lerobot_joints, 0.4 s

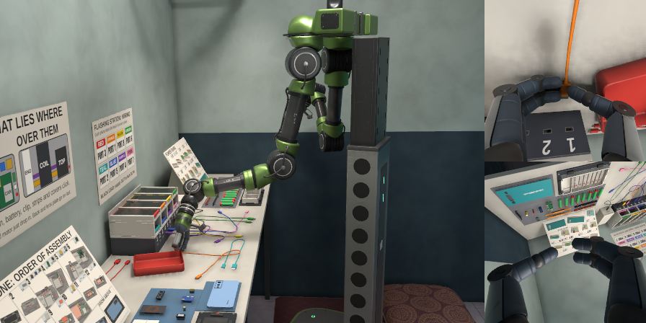R joints 56 3 131 27 -95 -136, 420 -454 346, 57 46 -68, -40 88 26, 19, tips 0 -19 130, 12 17 131, -12 18 130. L joints 28 6 74 -47 -66 -84, 462 519 5, 17 16 -97, -28 95 11, 7, tips 0 11 129, 12 -13 131, -12 -12 131. Torso joints 729. Base. Camera -522 1917 735, 44 -87 -23, -89 -45 -3
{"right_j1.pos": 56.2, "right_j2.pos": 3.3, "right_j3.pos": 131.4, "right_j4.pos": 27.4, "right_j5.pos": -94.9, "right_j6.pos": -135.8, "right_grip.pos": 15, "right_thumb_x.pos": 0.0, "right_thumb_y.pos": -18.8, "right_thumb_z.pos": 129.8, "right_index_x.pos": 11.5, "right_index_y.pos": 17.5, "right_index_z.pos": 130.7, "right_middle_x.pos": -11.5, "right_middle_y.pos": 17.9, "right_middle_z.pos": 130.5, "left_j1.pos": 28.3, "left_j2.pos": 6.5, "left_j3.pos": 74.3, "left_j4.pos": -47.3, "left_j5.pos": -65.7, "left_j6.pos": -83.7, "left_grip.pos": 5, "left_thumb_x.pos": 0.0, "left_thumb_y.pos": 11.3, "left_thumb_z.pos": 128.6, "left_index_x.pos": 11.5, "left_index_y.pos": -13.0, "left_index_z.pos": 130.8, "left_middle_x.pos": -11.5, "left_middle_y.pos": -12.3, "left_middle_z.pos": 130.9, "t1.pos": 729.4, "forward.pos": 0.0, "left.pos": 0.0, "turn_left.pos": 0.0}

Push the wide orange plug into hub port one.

{"right_j1.pos": 56.2, "right_j2.pos": 3.2, "right_j3.pos": 131.4, "right_j4.pos": 27.4, "right_j5.pos": -94.9, "right_j6.pos": -135.8, "right_grip.pos": 15, "right_thumb_x.pos": 0.0, "right_thumb_y.pos": -19.0, "right_thumb_z.pos": 129.9, "right_index_x.pos": 11.5, "right_index_y.pos": 17.6, "right_index_z.pos": 130.7, "right_middle_x.pos": -11.5, "right_middle_y.pos": 17.9, "right_middle_z.pos": 129.7, "left_j1.pos": 28.2, "left_j2.pos": 5.7, "left_j3.pos": 79.9, "left_j4.pos": -45.9, "left_j5.pos": -69.7, "left_j6.pos": -87.0, "left_grip.pos": 0, "left_thumb_x.pos": 0.0, "left_thumb_y.pos": 4.4, "left_thumb_z.pos": 124.7, "left_index_x.pos": 11.5, "left_index_y.pos": -5.8, "left_index_z.pos": 127.8, "left_middle_x.pos": -11.5, "left_middle_y.pos": -5.2, "left_middle_z.pos": 127.9, "t1.pos": 729.4, "forward.pos": 0.0, "left.pos": -0.1, "turn_left.pos": 0.0}
